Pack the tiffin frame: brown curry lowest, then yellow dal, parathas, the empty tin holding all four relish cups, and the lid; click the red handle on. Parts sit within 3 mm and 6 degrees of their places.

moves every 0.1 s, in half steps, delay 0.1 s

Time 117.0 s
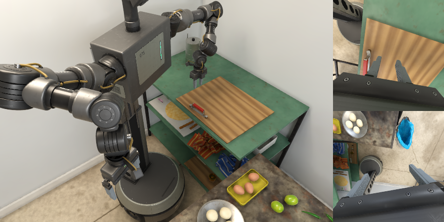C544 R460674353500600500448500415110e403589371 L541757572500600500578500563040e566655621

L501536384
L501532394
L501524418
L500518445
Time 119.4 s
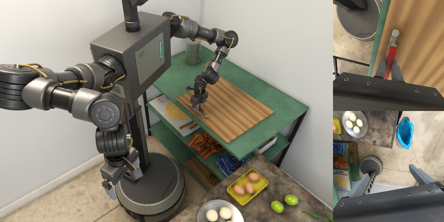C544 R460675353500600500448500415110e403589371 L540779543500600500577500564015e580678582

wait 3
L500480503
L499458511
L500442537
L499440567500502500500
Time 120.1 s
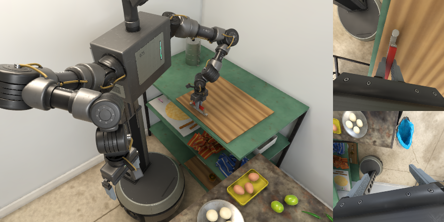C544 R460675353500600500448500415110e403589371 L540774544500600500577500564015e581676583

L500444592
L499450606
L497454613
L497454613500502500500
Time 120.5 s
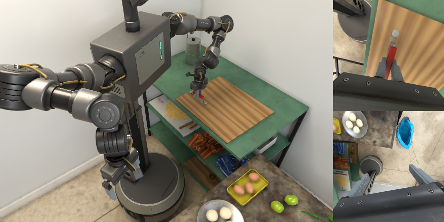C544 R460675353500600500448500415110e403589371 L541764562500600500577500564015e576665604

L498454609
L500452611500502500500
L497452610
L498454612500502500500
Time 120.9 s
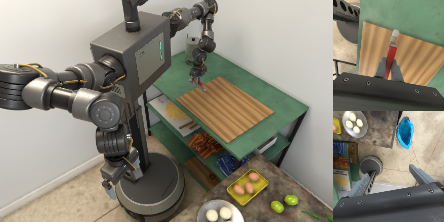C544 R460675353500600500448500415110e403589371 L541755583500600500578500563015e556650632

L498454612
L500454611
L498454612
L498454612501502502500
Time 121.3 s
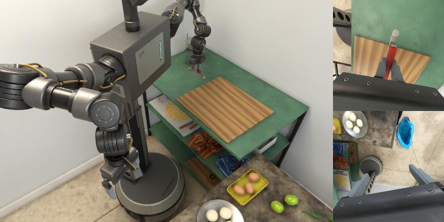C544 R460674353500600500448500415110e403589371 L541746605500600499578501562015e528635647

L498454612e394448514
L499454613
L500454611502502499500
L498454612
